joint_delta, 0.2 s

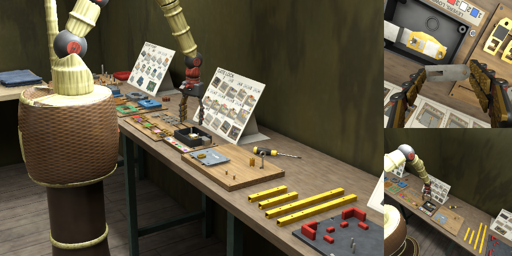R joints -10 30 33 93 5 25 -37, 556 105 87, -3 3 -100, -68 73 4, 79. Torso joints 410. Base. Camera -19 -1983 801, 25 91 -33, 96 -27 -1

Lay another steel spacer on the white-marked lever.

R538495504509517492603489 B500500500
